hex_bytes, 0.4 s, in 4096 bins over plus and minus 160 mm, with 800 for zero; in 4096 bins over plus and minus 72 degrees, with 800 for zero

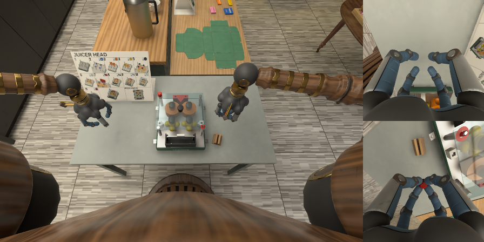R 226 721 393, 1 100 0, -31 0 95, 15, tips 0 -18 177, 16 0 178, 0 17 178, -18 0 178. L -418 762 380, 0 100 0, -70 0 71, 42, tips 0 31 178, 31 0 179, 0 -31 179, -31 0 179. Base. Head 0 64. Camera 891, 0 90 44, 100 0 0

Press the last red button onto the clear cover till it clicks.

CE670E692800800800FFF800800800800800800800800800800800800803803802800800800C89800800800800800800800800800800800800800800800800800
